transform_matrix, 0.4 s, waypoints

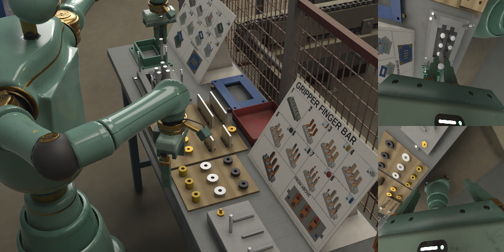R 471 -245 220, -1 0 -100, -17 -99 1, 110. L 345 447 198, 1 -1 -100, -91 -41 0, 15. Base. Camera 607 -1144 1041, -8 79 -61, 100 9 -2
right matrix: 0.985 -0.172 -0.005 0.471 -0.172 -0.985 -0.004 -0.245 -0.004 0.005 -1.000 0.220; gripper: 0.110
left matrix: 0.413 -0.911 0.009 0.345 -0.911 -0.413 -0.012 0.447 0.014 -0.004 -1.000 0.198; gripper: 0.015
base: 0.000 0.000 0.000

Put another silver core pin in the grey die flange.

left matrix: 0.414 -0.910 0.009 0.329 -0.910 -0.414 -0.005 0.494 0.008 -0.006 -1.000 0.138; gripper: 0.000
